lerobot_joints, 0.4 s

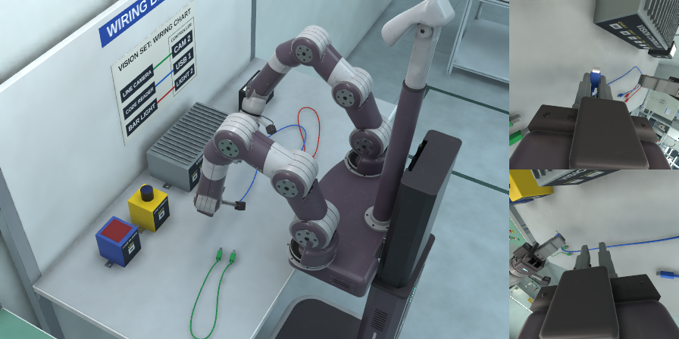R joints 0 30 14 108 55 42 -47, 440 -69 945, 2 55 -83, 1 -83 -55, 19. L joints 6 24 31 114 101 40 -96, 430 85 909, 32 -60 -73, 0 -77 63, 16. Torso joints 700. Base. Camera -277 1141 2312, 33 -62 -71, -87 -49 2
{"right_j1.pos": 0.4, "right_j2.pos": 29.9, "right_j3.pos": 13.7, "right_j4.pos": 107.8, "right_j5.pos": 55.1, "right_j6.pos": 42.2, "right_j7.pos": -46.9, "right_grip.pos": 21, "left_j1.pos": 5.7, "left_j2.pos": 23.5, "left_j3.pos": 31.2, "left_j4.pos": 114.4, "left_j5.pos": 100.9, "left_j6.pos": 39.8, "left_j7.pos": -96.1, "left_grip.pos": 17, "t1.pos": 700.5, "forward.pos": 0.0, "left.pos": 0.0, "turn_left.pos": 0.0}

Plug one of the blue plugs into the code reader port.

{"right_j1.pos": 9.2, "right_j2.pos": 23.9, "right_j3.pos": 11.5, "right_j4.pos": 113.3, "right_j5.pos": 29.5, "right_j6.pos": 33.2, "right_j7.pos": -34.4, "right_grip.pos": 21, "left_j1.pos": 7.6, "left_j2.pos": 29.0, "left_j3.pos": 16.9, "left_j4.pos": 113.5, "left_j5.pos": 76.3, "left_j6.pos": 12.8, "left_j7.pos": -79.6, "left_grip.pos": 0, "t1.pos": 700.4, "forward.pos": 0.1, "left.pos": 0.0, "turn_left.pos": 0.0}
